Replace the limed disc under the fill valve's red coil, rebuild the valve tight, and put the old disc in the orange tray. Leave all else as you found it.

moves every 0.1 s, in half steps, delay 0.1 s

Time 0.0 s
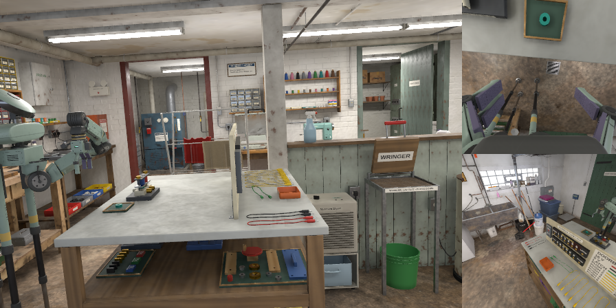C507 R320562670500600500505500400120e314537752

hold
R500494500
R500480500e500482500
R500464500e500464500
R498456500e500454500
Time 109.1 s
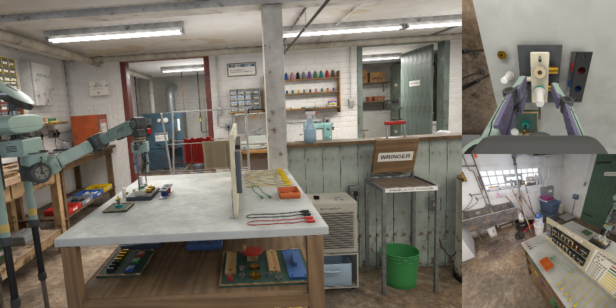C507 R376574728500600499600500496044e302537774

R502560500
R500538500
R500518500
hold
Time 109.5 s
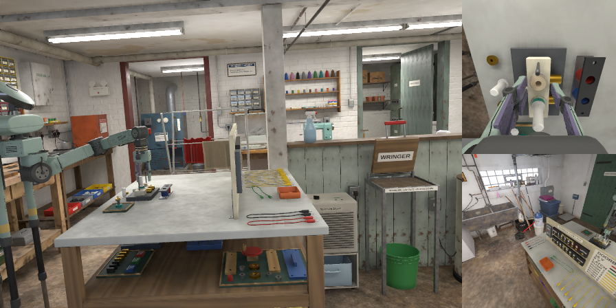C507 R376586729500600500600500496045e301543776

hold
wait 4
R500508500
R498516500
R498518500
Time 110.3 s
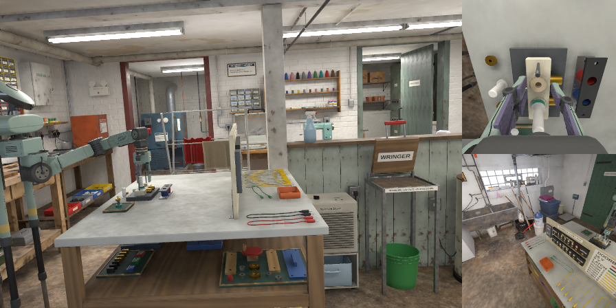C507 R376587729500600500600500496045e301543776

R500516500
R500510500
R500504500
hold
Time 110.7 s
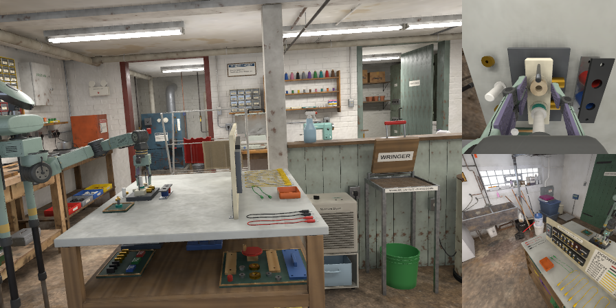C507 R376590729500600500600500496045e301545777

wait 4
R500500500500500500481
hold
hold
hold
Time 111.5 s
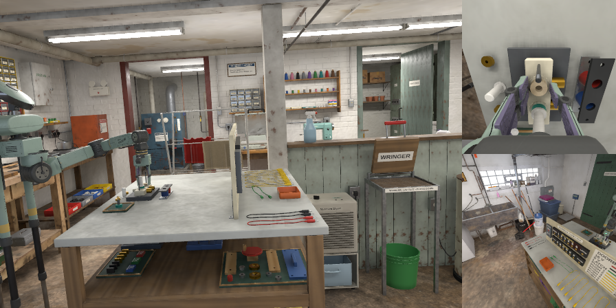C507 R376590729500600500600500497036e301545777

hold
hold
hold
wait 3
R500488500
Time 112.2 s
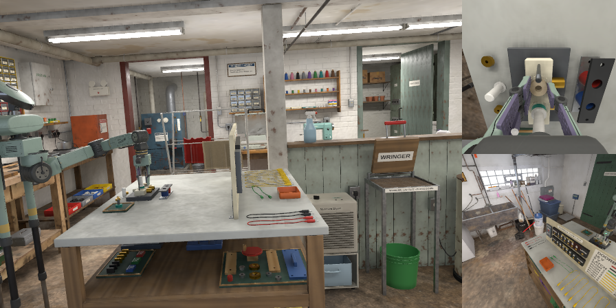C507 R376590729500600500600500497029e301545777

R500474500
R500462500
R500458498
R500456500
